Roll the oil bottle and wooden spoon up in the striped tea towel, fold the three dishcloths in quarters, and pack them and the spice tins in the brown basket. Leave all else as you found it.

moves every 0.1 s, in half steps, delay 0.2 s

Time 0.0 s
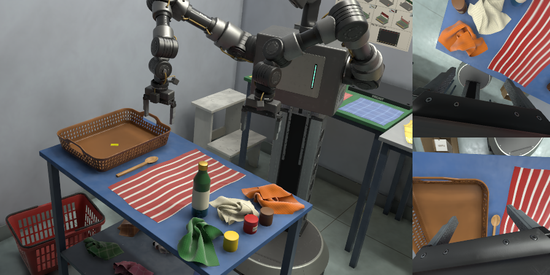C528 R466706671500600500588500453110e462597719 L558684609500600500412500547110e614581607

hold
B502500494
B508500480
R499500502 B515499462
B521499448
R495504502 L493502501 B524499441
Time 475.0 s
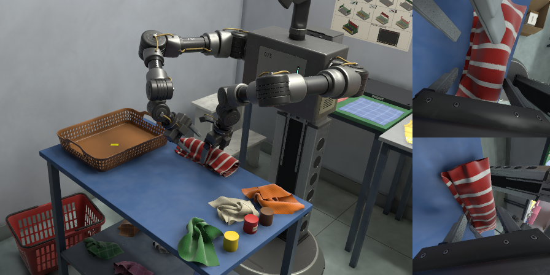C528 R502720650562575522553439558068e456637691 L520731646479596517564500577101e560634587

R466480484488504535500
R466482484489504533500
R466482484489504533500
R466480484491502534500
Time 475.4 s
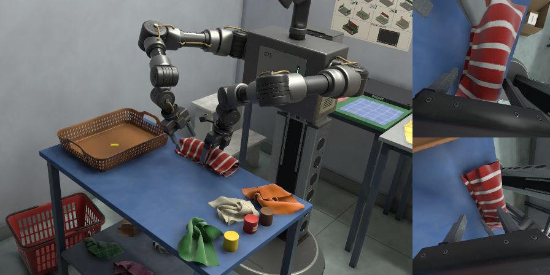C528 R494716647541590514568459561068e456629694 L520731646479596517564500577101e560634587

R467480482491502534500
R467480482488504535500
R466478484488504535500
R467478485490504531500
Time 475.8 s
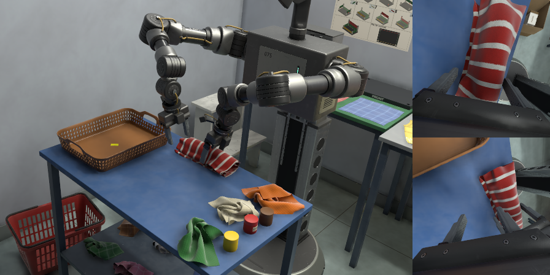C528 R487712643518598506577482561068e457621693 L520731646479596517564500577101e560634587

R478488490494502520500
R493496496 L500500500
hold
hold
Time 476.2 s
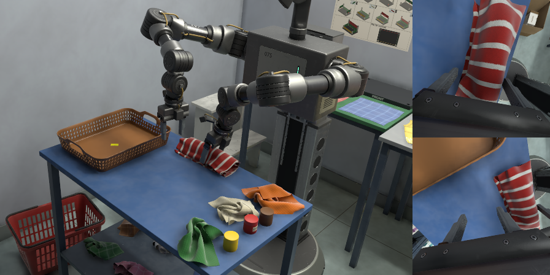C528 R481708640500600500580500560068e459616692 L520731646479596517564500577101e560634587

hold
hold
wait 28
L503484499
L505468496
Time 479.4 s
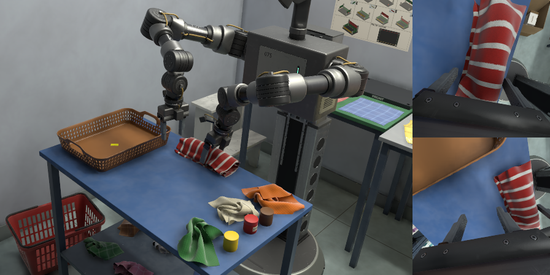C528 R481708640500600500580500560068e459616692 L520731646479596517564500577101e560634587

L505460496
L505462496e510464494
Re503494499 L504478497e506476497
L501492498e504490497
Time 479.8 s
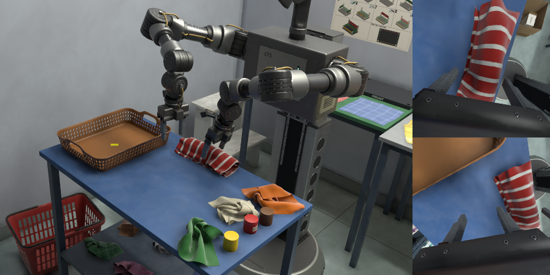C528 R481708640500600500580500560068e459616692 L521725645479596518564500577101e562630586

hold
hold
R498498499500500500462 L503484499500500500460
R499498497500498500500 L506470494500502500460
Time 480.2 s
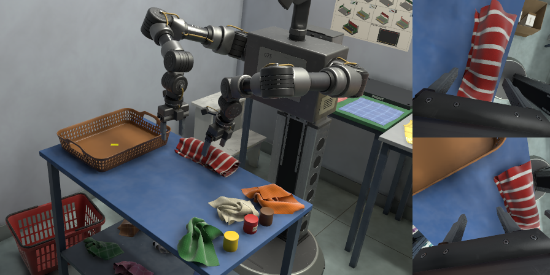C528 R481708640500600500580500560068e460616692 L521723645479596518564500577101e562627585

R505500487499486502500 L513470471496512498460
R510502473499472502500 L520478445491524495460
R512504465500466500500 L526480435490530493460
R513506464500466500500 L524480434490530493468e529460479
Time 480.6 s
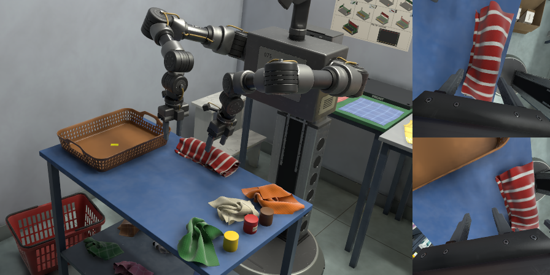C528 R482708638500600500575501566041e460615691 L523717640481597517569501572070e565623583

R512504465500466500500 L524480434489528494500
R512504470500466500500 L525482436488528493500
R512504470500466500500 L525482436489530492500
R511504467500466500500 L523480433489530492500
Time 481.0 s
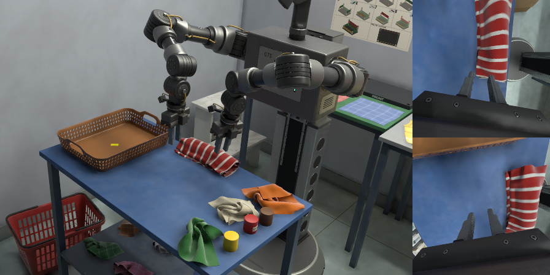C528 R484709631500600500556500583030e464615684 L528713626489599513583502555030e572615578

R512504465500466500500 L523480433489528494500
R512504465500466500500 L525480432489528494500
R514504466500466500500e524494468 L524480434488530493500e525466495
R514504466500466500500 L524482434489530494500e522470496
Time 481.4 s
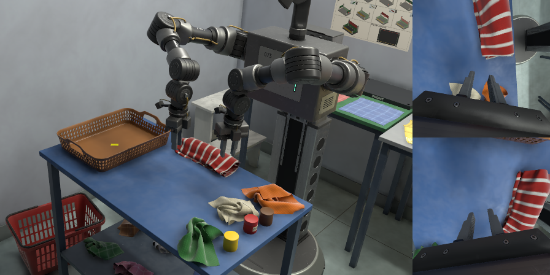C528 R487710624500600500533500594030e468616677 L533709612496600506594502535030e577609575

R511502467499466502500 L522492434493530496500e527482487
R512504465497466501500 L521506436496530498500e530496478
R512504465500466500500 L521514436500532500500e529504475
R511504467500466500500 L520514438500532500500
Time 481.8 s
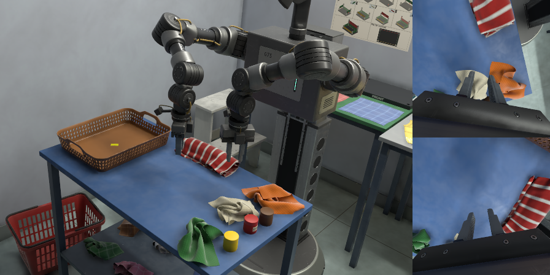C528 R489711616500600500508500600030e473615671 L538707597500600500599500513030e583603573

R512504465500464500500 L520514438500532500500
R511504467500466500500 L519514440500532500500e533524468
R513504468500466500500 L521514436500532500500e537526465
R514504466500466500500 L519514435499532502500e535526469
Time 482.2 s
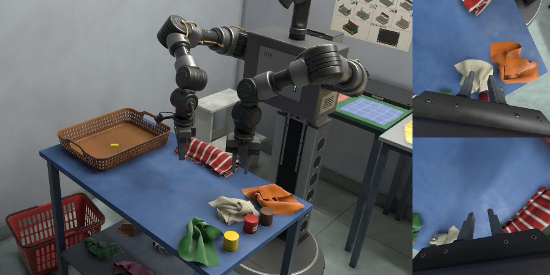C528 R492712609500600500481500598030e479615664 L543710584500600501599500489030e590604567

R512504465500466500500 L521514436499534502500e534528471
R510502469500468500500 L519514444500530500500e532528474
R506500480498480499500 L513508464498518499500e519516485
L504502488e505506496
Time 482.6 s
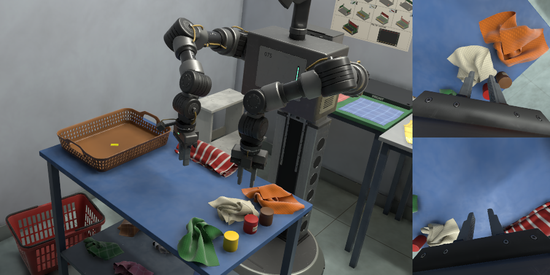C528 R494713602500600501457499590030e485616658 L547713570500600501594500465030e598610560

hold
L498498504500500500500
hold
hold
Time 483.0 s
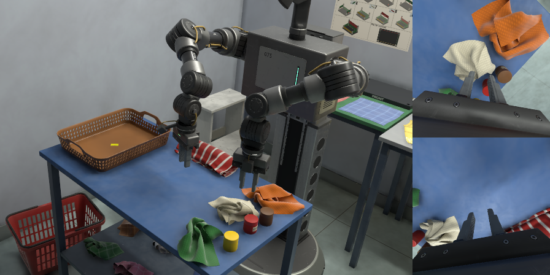C528 R495713600500600500452500588030e487616656 L548713567500600500592500460030e600612558

hold
R514506491498486504500 L506490492508488506510
R526512482494472506500 L513480484515476510500
R535514473493466505500 L519476476518472512500
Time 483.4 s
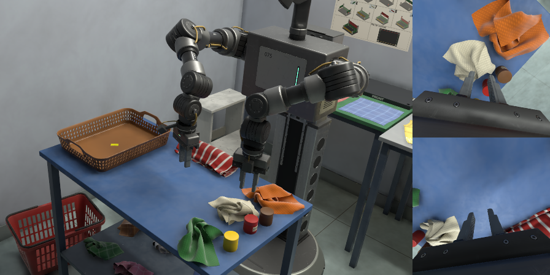C528 R495713600500600500451500587030e487616657 L548713567500600501592501461030e600612558

R535512473493466505500 L519476476519472515500
R531514476493466505500 L516476479519470515500
R528514477493466505500 L513474480520470513500
R529514475493466505500e515518485 L514474478520472513500
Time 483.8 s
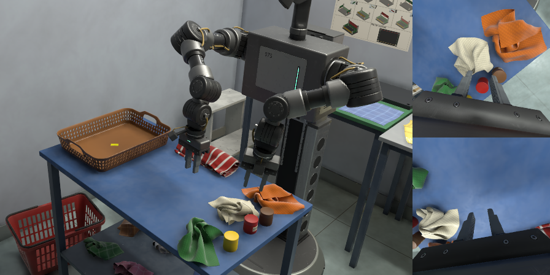C528 R502716594497600495431502572030e492617653 L552708562488598514597514482040e615614552

R531512476493468505500 L514476478520472513500
R532512474493468505500e514518487 L510484485521472507500
R532514474493466505500e514518487 L503492495525474504500
R530514478495466504500e513518489 L497494501526476503500
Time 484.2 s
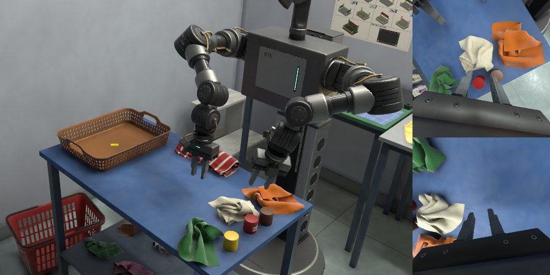C528 R508719589495599488415502553030e495619650 L555703558475594524597524507040e630617549

R530514478495466504500e513520489 L497494501526476503500
R532514474493468505500e513522489 L496494500524476502500
R531514476493470505500e516518488 L498496499526476503500
R523520483496480503500 L498494499526476503500
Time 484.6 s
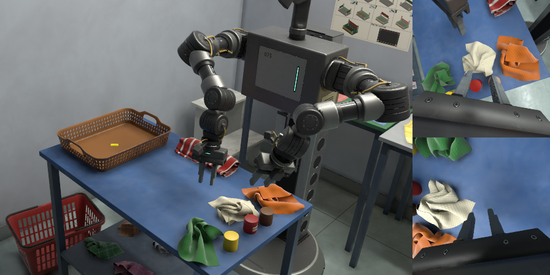C528 R515722584495598483404500529030e499623647 L554702557468588536593522529040e636622547

R513528489 L499492497526476503500
R507532490 L496492498524476502500
R508532493e503534495 L496494498527476501500
R508530493e503538495 L496492498526476503500
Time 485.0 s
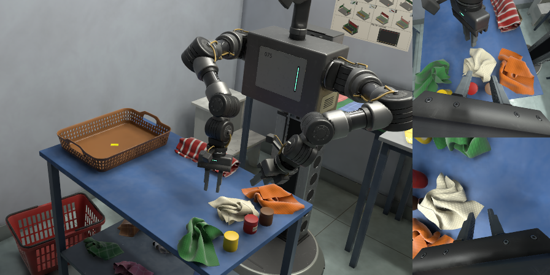C528 R520727580496598480402499518030e502628644 L554700557459579545586516549040e641627546

R506530494e502534496 L497492496526474503500
R505524496 L497492496526474503500
R503516499 L497492496524478502500
R502514501 L499494497515486501500
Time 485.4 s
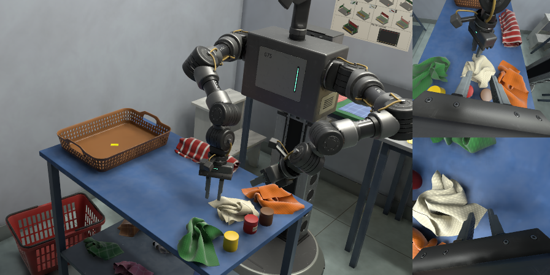C528 R521734579496598480402499518030e503636643 L553699556449569551574506567040e647633546

R499512502
R497508501
hold
hold
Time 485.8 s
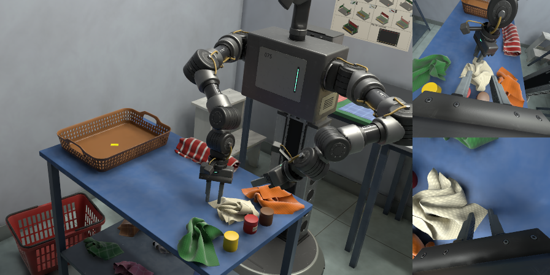C528 R521737578496598480402499518030e504638643 L553698556444564553568500573040e650637546

R502498501
hold
R500502500
R500504500
R500506500
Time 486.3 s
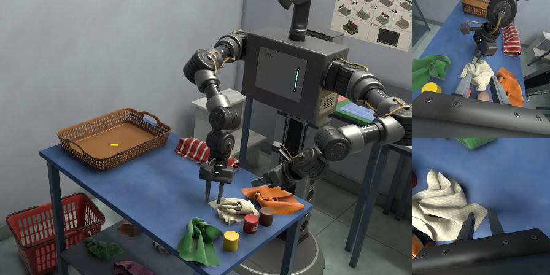C528 R521737578496598480402499518030e504638643 L553698556444564553569500573040e650637546

R500506500
R499508502
hold
hold
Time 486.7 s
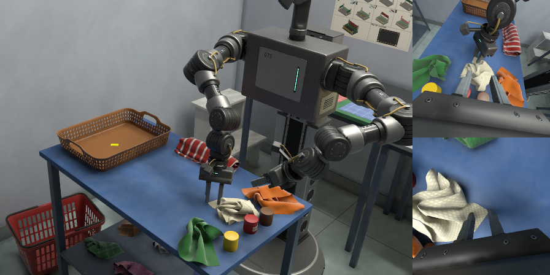C528 R521737578496598480402499518030e504639642 L553698556444564553569500573040e650637546

R500506500500500500497
hold
hold
R499506502500500500497
hold
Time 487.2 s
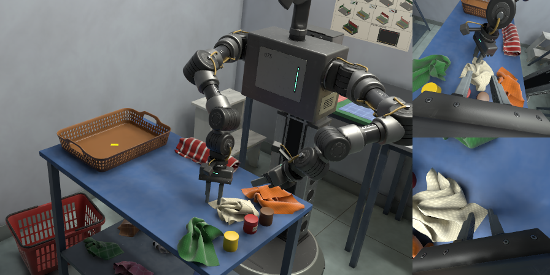C528 R521737578496598480402500518027e504639643 L553698556444564553569500573040e650637546

R499506502501500503497
hold
R499506502500500500497
hold
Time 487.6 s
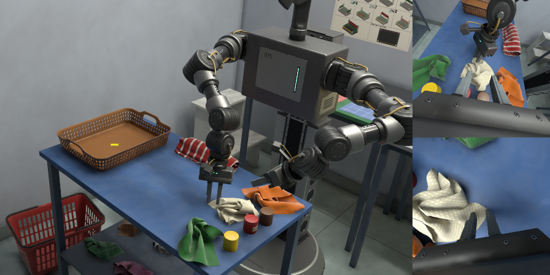C528 R521737578496598480402500518021e504639643 L553698556444564553569500573040e650637546

R497506501500500500497
hold
R497506501502500501497
hold
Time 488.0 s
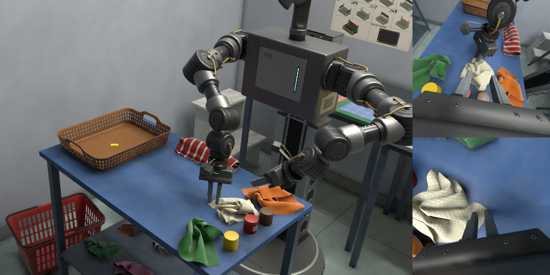C528 R521737578496598479402500518016e504639643 L553698556444564553569500573040e650637546

R499508502500500500497
R499506502
R499506502502500501497
hold
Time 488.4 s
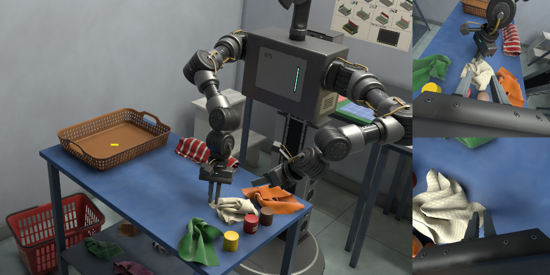C528 R521737578496598480402500518011e504639643 L553698556444564553569500573040e650637546

R497506501499500502497
hold
R499508502500500500500
hold
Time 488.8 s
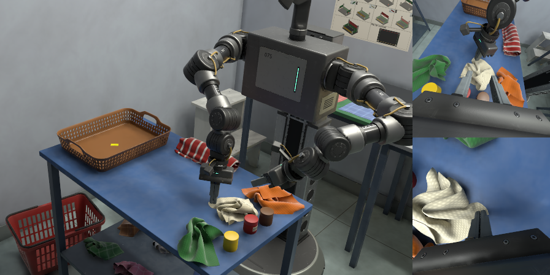C528 R521737578496598480402499518000e504639643 L553698556444564553569500573040e650637546

R500506500
hold
hold
hold
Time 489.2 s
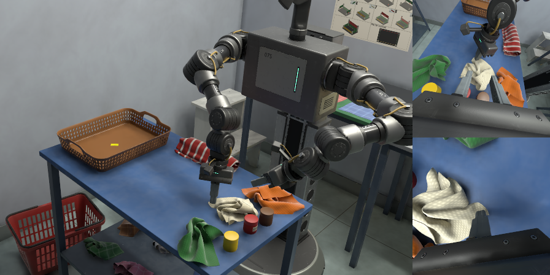C528 R521737578496598479402499518000e504639643 L553698556444564553569500573040e650637546

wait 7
R499500502
hold
hold
hold
R500490500
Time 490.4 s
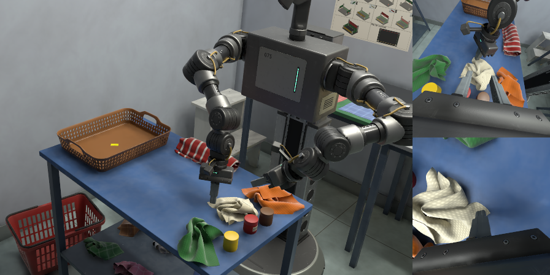C528 R521737579496598480402499518000e504639643 L553698556444564553569500573040e650637546

R500484500
R500486500
hold
hold
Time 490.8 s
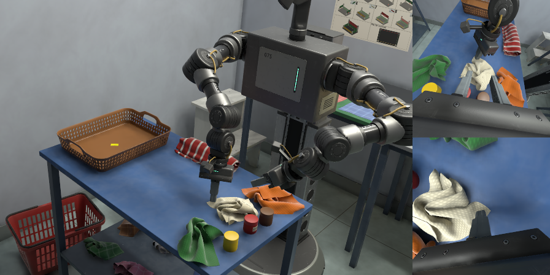C528 R521735579496598480402499518000e503638643 L553698556444564553569500573040e650637546

hold
R500502500505510498526
R501502498509518496500
R502500496509522496500
R500498496511524497500
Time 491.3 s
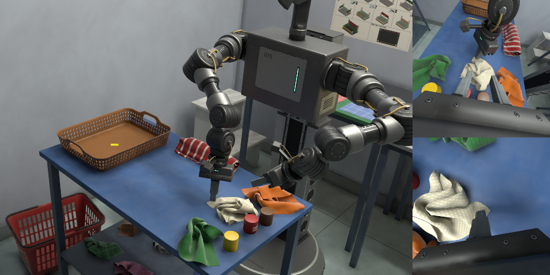C528 R521735579496598481402500521000e504638642 L553698556444564553569500573040e650637546

R502500496511524497500
R502502496511522497500
R501506498
R498512499
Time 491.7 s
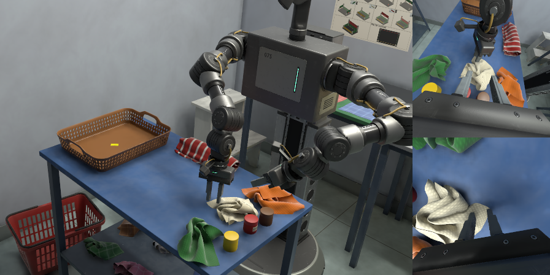C528 R521735578496599490407500537026e511640640 L553698556444564553569500573040e650637546

R497510501
hold
R500500500500502500500
hold
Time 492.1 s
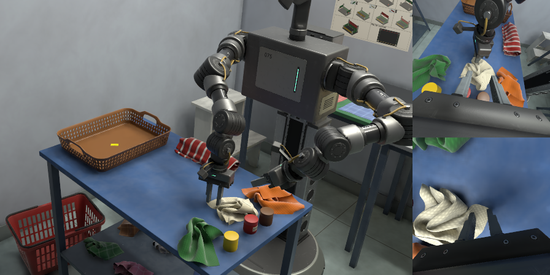C528 R521737577496600493409500542026e514643639 L553698556444564553569500573040e650637546

R502500501500500500500
hold
hold
hold
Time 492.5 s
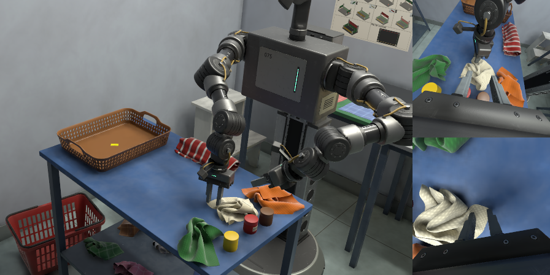C528 R522737577496600493410500543026e514643639 L553698556444564553569500573040e650637546

R500502500
R500504500
R499506502
R499506502
R500506500
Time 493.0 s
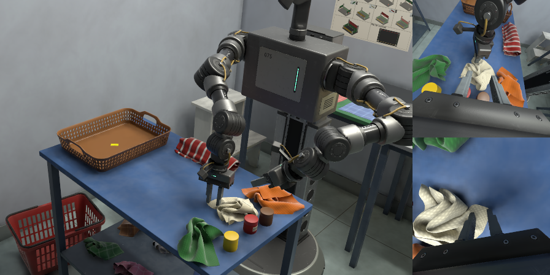C528 R522737577496600493410500543026e514643639 L553698556444564553569500573040e650637546

hold
hold
hold
R500506500500500500497
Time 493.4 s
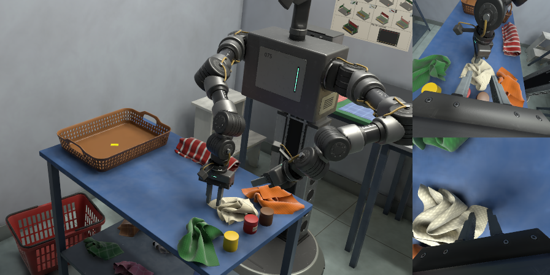C528 R521738577496600493410500543026e514644639 L553698556444564553569500573040e650637546

hold
hold
R500506500500500500497
hold
R500506500500500500497
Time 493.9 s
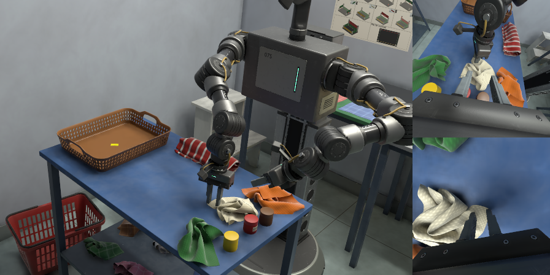C528 R521738577496600493410500543021e514644639 L553698556444564553569500573040e650637546

hold
R500504500500500500497
hold
R502506501498500499497
